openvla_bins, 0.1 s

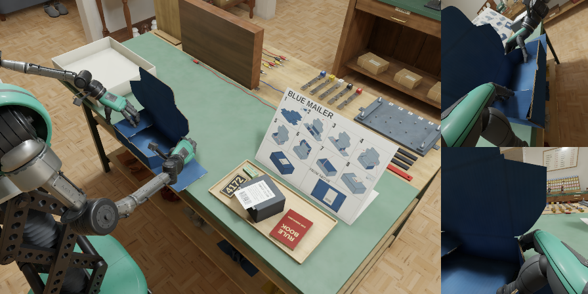R -172 1 1409, -35 -2 94, 71 -66 25, 67, tips 17 -3 125, 21 82 127, 5 77 126, -13 106 121, -27 102 103. L -396 -95 1456, 8 70 71, -97 -9 20, 96, tips 15 12 123, 21 -105 125, 4 -107 125, -12 -107 121, -28 -104 102. Base. Camera 1847, 0 -71 -71

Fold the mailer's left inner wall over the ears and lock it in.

128 128 128 128 128 128 139 128 128 128 128 128 128 128 128 128 128 128 128 128 128 128 130 126 131 128 142 143 255 128 128 128 128 128 128 128 128 127 128 128 128 128 128 128 128 128 128
